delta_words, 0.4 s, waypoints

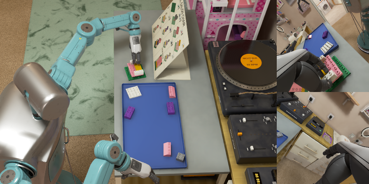R 27 1250 600, 0 100 0, 98 0 -18, 96, tips 15 -12 123, 21 106 124, 4 106 125. L 5 1442 1379, 0 100 -5, -25 5 97, 18, tips 16 -29 124, 24 -63 126, 4 -63 125. Base. Camera 1500, 1 78 63, 100 -2 0

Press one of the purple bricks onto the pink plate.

R right 0 L up 15 open 2t499500500i498499500m500498500 B500500500
